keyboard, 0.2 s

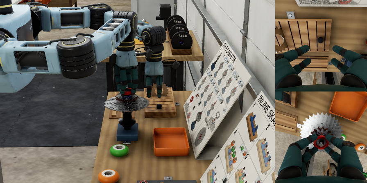R -46 514 1408, -1 100 0, 30 0 -96, 19, tips 20 -17 130, 19 18 131, -19 17 130, -19 -16 130. L 50 601 1578, 0 100 0, -1 0 -100, 51, tips 18 33 117, 19 -34 117, -19 -33 117, -19 33 117. Base. Camera 682, -1 35 94, 100 2 0

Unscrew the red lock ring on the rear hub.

R> q26 x15 L> x1
